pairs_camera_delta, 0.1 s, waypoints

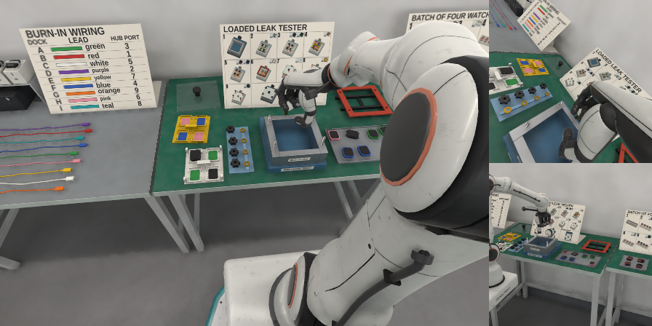R 148 -146 760, -3 58 81, -52 -70 48, 21, tips 23 37 155, 24 97 157, 9 62 105, -14 57 94, -30 55 84. Base. Head -6 54. Camera 673, 0 -59 -81

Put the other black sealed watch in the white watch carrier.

position x=+64 y=-6 z=+12 rotation rx=-0.1 ry=+7.4 rz=+8.7 thumb thumb_x=+0 thumb_y=-1 thumb_z=+0 index index_x=+0 index_y=+0 index_z=+0 middle middle_x=+0 middle_y=+0 middle_z=+0 ring ring_x=+0 ring_y=+0 ring_z=+0 little little_x=+0 little_y=+0 little_z=+0 | base forward=+0 left=+0 turn_left=+0.0 | head pan=-0.1 tilt=+0.0
